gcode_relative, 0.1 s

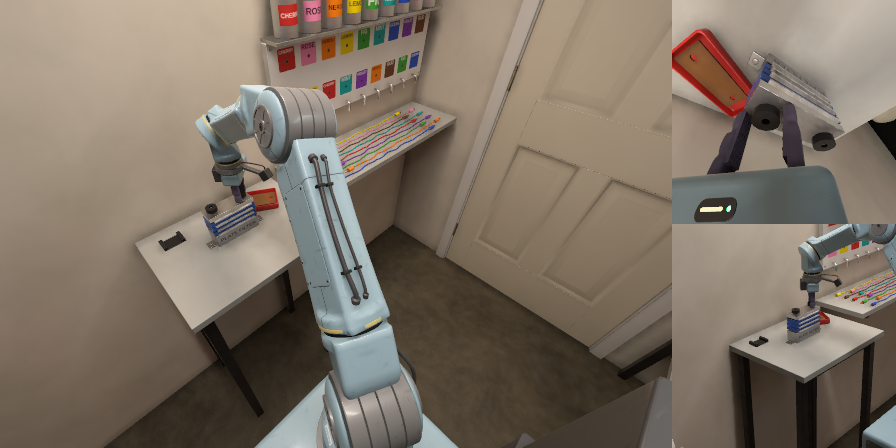R 639 -130 120, 0 1 -100, -73 68 0, 38. Base. Camera -1 128 635, 52 -50 -69, -70 -72 0

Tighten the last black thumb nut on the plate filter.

G91 G1 X-1.7 Y-3.2 Z0.0 A0.0 B0.0 C11.4 S38.2
